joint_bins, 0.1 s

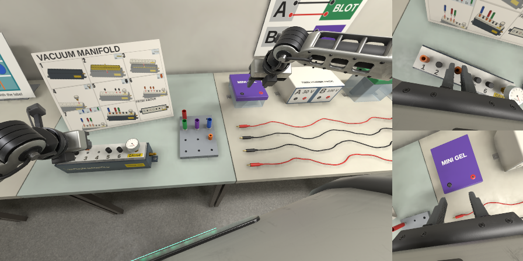R joints 73 71 -85 104 -122 66 61, 498 -387 165, 43 -16 -89, -35 -94 0, 50. L joints 34 54 -51 120 -144 77 51, 452 229 117, 50 -3 -87, -6 -100 0, 15. Torso joints 474. Base. Head -18 54. Camera 109 -22 538, 56 -18 -81, -31 -95 0

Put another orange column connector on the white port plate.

128 128 128 128 128 128 128 115 127 129 128 128 128 126 128 0 128 128 128 128 128 128
